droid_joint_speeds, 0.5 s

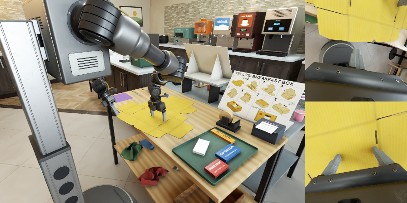R joints 61 5 -102 68 -60 -30 -35, 507 -46 796, 17 1 -98, 8 -100 0, 95. L joints 47 41 -113 124 -10 -51 -58, 291 119 841, 24 -43 -87, -8 -90 42, 0. Torso joints 877. Base. Camera -181 -748 1349, 61 68 -41, 73 -68 -2

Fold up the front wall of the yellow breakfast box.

[-0.02, -0.01, -0.01, -0.05, 0.03, 0.01, -0.03, 0.14, -0.28, -0.30, 0.04, -0.38, 0.39, -0.13, -0.05, 1.00, 0.000, 0.000, 0.000, 0.000]
